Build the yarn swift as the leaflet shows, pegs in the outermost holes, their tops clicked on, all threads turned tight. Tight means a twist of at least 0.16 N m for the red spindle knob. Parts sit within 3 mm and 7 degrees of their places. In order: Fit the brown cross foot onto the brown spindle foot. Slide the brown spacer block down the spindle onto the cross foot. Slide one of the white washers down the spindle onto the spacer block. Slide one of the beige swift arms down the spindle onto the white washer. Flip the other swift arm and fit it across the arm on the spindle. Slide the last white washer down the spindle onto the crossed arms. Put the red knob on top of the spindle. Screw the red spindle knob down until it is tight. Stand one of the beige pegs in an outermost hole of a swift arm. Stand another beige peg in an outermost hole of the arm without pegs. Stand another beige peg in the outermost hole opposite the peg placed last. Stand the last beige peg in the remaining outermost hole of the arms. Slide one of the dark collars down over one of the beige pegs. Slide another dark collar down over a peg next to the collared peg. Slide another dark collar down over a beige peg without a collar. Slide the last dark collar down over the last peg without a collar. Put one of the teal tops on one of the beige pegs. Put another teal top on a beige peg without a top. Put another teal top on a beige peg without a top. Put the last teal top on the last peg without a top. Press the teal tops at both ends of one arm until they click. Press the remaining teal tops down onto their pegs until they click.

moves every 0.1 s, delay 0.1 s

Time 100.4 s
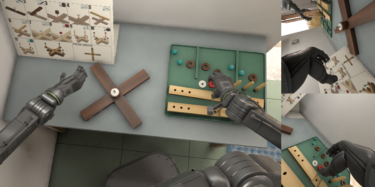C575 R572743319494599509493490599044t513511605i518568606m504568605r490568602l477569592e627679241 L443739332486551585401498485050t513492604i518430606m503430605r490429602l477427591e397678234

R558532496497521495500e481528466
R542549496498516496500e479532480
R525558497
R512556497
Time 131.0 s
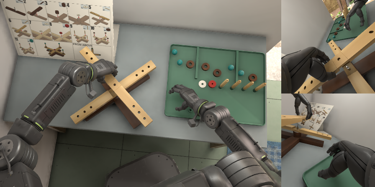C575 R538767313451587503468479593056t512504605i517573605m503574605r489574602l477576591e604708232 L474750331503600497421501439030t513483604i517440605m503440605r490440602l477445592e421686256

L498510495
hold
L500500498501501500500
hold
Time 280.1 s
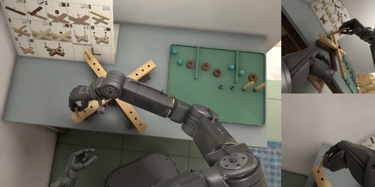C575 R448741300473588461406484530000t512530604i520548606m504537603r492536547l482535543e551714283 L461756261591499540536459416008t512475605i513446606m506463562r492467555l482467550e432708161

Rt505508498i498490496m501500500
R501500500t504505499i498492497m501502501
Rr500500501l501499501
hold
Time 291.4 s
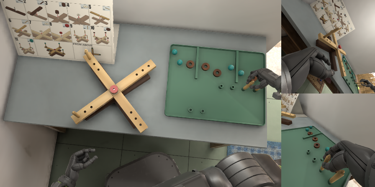C575 R613761328461591487469501595008t513528605i520547606m505550605r492534555l482533550e620690249 L461755261591499540536459416008t512475605i513446606m506463562r492467555l482467550e432708161

Rt500502499i499498499m500499500
Rt500508497i498497498m500498498r500500499l500500499
Rt501513495i498495498m500496497r500500498l500500498
Rt501514495m500495497r500500497
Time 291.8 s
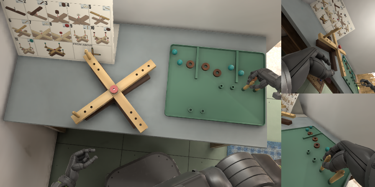C575 R613761328461591487469501595005t513529604i520545605m505549605r492534555l482533550e620690249 L461755261591499540536459416008t512475605i513446606m506463562r492467555l482467550e432708161

R499497499t501512496i499494498m500494498l501500498
R499489499r500500498l501500498
R499477499r500500498
R495460500m499493497r500500498l500500498
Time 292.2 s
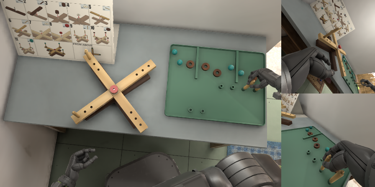C575 R613760328461591487469501595004t513530604i520543605m505550605r492534552l483533547e621690249 L461755261591499540536459416008t512475605i513446606m506463562r492467555l482467550e432708161

R489447502500499501500
R472446505500498502500r500500498l500500498e515472493
R455452510500496504500i499499500m500491496e511476501
R440466513499495507500t500509497i499497498m500492496r500501498l500501498e506485512
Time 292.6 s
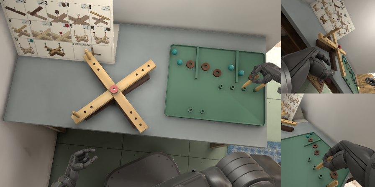C575 R609745329461591487468500595001t514532603i519541604m504550605r492533549l482533545e625683245 L461755261591499540536459416008t512475605i513446606m506463562r492467555l482467550e432708161

R431479516498494510500
R427489517497494511500
R425494518497494511500
R424497517497494510500t499509497i499497499r499501499l500501499
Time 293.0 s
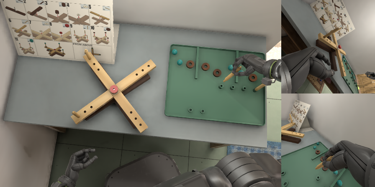C575 R588739334454587482462499593001t514532603i519541604m504550605r492534548l482534543e626679250 L461755261591499540536459416008t512475605i513446606m506463562r492467555l482467550e432708161

R424498517497494509500e489506539
R424497517499494506500
R424497517500495503500
R424497517502495500500
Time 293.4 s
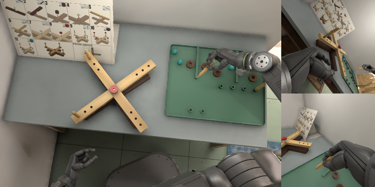C575 R565738339448582476456499590001t514532604i519540604m504550605r491535547l482535543e623681261 L461755261591499540537459416008t512475605i513446606m506463562r492467555l482467550e432708161

R423496517504495497500
R423496517505495496500
R422496517506495495500
R422498517505495495500
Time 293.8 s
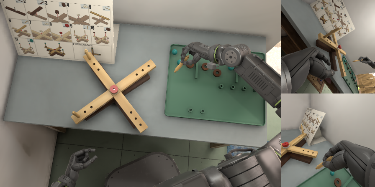C575 R542738344452584475451498587001t514532604i519540604m504550605r491535547l482535543e616685274 L461756261591499540537459417008t512475605i513446606m506463562r492467555l482467550e432708161

R425500517505495496500
R438505514503496497500
R455509510503497499500
R473508505
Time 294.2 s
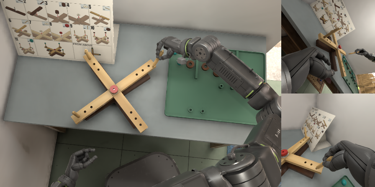C575 R520739349457587476447497585001t514532604i519540604m504550605r491535547l482535543e602694284 L461756261591499540536459417008t512475605i513446606m506463562r492467555l482467550e432708161

R487505501501499500500
Rt498509497m500491496r500501500
hold
hold
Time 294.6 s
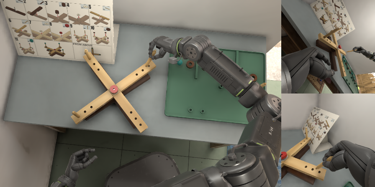C575 R516741350457587476446496584001t513531604i519540604m504550605r491536547l482535543e597698286 L461756261591499540536459416008t512475605i513446606m506463562r492467555l482467550e432708161

R499500499502500497500
R498499499503500494500
R497499498505500490500
R497498498506500487500
